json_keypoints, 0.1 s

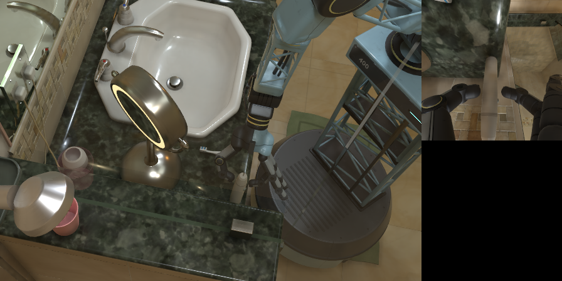R 580 -15 96, 45 41 -79, -67 74 1, 39, tips 0 -34 158, 30 119 162, 0 29 160, -30 119 162. Camera 1070 353 1419, -33 -35 -88, -82 56 8
{"arm": {"points": [525.5, -64.5, 190.7, 599.4, -36.8, 95.6, 559.7, 7.0, 95.9], "thumb": [0.0, -33.7, 158.4], "index": [30.3, 119.4, 161.6], "middle": [0.0, 28.8, 160.4], "ring": [-30.3, 119.1, 161.9]}}

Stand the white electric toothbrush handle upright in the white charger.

{"arm": {"points": [533.9, -55.3, 187.1, 609.5, -29.2, 92.1, 566.9, 17.7, 92.3], "thumb": [0.0, -36.0, 158.3], "index": [30.3, 125.8, 156.2], "middle": [0.0, 33.0, 160.2], "ring": [-30.3, 123.3, 158.1]}}
